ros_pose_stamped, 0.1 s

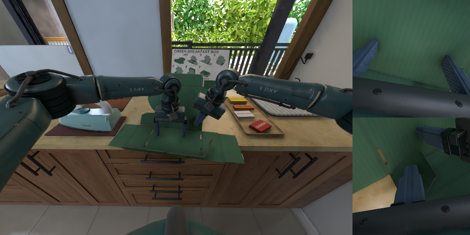R 509 -87 953, 10 36 -93, 25 89 38, 0. L 485 25 915, -6 0 -100, 6 100 0, 99. Base. Head 0 36. Camera 115 0 1267, 81 0 -59, 0 -100 0
right_pose: {position: {x: 0.5091, y: -0.0869, z: 0.9535}, orientation: {x: 0.132, y: 0.973, z: 0.190, w: 0.025}}
right_gripper: {position: 0.0000}
left_pose: {position: {x: 0.4852, y: 0.0248, z: 0.9152}, orientation: {x: -0.029, y: -0.999, z: -0.001, w: 0.031}}
left_gripper: {position: 0.0993}
base: {forward: 0.0000, left: 0.0000, turn_left: 0.000}
head: {pan: 0.002, tilt: 0.628}

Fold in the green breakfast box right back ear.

right_pose: {position: {x: 0.5043, y: -0.1203, z: 0.9659}, orientation: {x: 0.187, y: 0.959, z: 0.199, w: 0.075}}
left_pose: {position: {x: 0.4825, y: 0.0248, z: 0.9025}, orientation: {x: -0.029, y: -0.999, z: -0.006, w: 0.039}}
left_gripper: {position: 0.1001}
